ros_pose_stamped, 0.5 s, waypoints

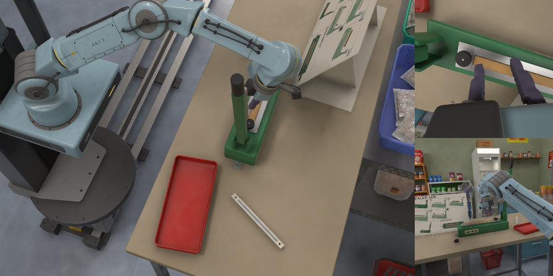R 654 111 123, -27 -15 -95, -48 88 0, 37. Base. Camera 823 -599 1329, -18 42 -89, 94 34 -3
pose: {position: {x: 0.6538, y: 0.1109, z: 0.1226}, orientation: {x: 0.245, y: -0.957, z: 0.038, w: 0.150}}
gripper: {position: 0.0366}
base: {forward: 0.0000, left: 0.0000, turn_left: 0.000}

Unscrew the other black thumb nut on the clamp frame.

pose: {position: {x: 0.6640, y: 0.0776, z: 0.1287}, orientation: {x: 0.081, y: -0.981, z: 0.015, w: 0.175}}
base: {forward: 0.0000, left: 0.0001, turn_left: 0.000}
